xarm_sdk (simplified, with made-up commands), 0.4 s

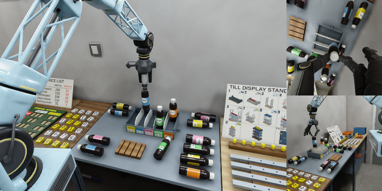R 753 -296 253, 4 3 -100, 100 6 4, 20, tips 0 -23 176, 30 95 176, 0 21 178, -30 94 176. Base. Camera -228 -406 717, 88 11 -47, 9 -99 -6
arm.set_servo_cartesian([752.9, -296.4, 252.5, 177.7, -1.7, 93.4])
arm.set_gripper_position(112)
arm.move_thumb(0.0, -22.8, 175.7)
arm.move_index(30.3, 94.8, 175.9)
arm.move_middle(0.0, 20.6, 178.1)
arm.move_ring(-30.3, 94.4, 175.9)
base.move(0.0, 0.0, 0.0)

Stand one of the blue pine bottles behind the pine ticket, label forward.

arm.set_servo_cartesian([753.0, -297.6, 248.2, 177.3, -2.6, 93.4])
arm.set_gripper_position(28)
arm.move_thumb(0.0, -8.8, 170.8)
arm.move_index(30.3, 94.8, 175.8)
arm.move_middle(0.0, -1.1, 169.7)
arm.move_ring(-30.3, 95.0, 175.7)
base.move(0.1, 0.0, 0.0)
